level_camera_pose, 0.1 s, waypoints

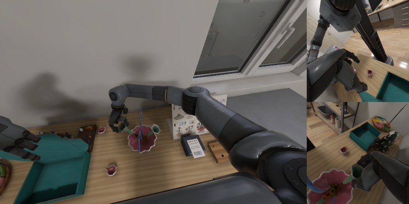R -178 563 306, 37 93 -2, -86 33 -40, 35, tips 16 20 123, 26 74 124, 6 69 124, -14 43 56. L -427 382 120, 0 100 -1, -96 0 29, 47, tips 17 -3 124, 27 -89 125, 6 -44 75, -13 -40 66. Base. Head -10 48. Camera 798, 0 74 67, 100 0 0
R455641327537593498414533460035t500500500i500500500m500500500r500500500 L393596280500600499404500529047t500500500i500500500m500500500r500500500 B500500500 E500500

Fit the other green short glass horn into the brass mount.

R456641326537593497415533460021t501516497i500492499m500489496r500499500 Lr500500499 B501500500 E498500
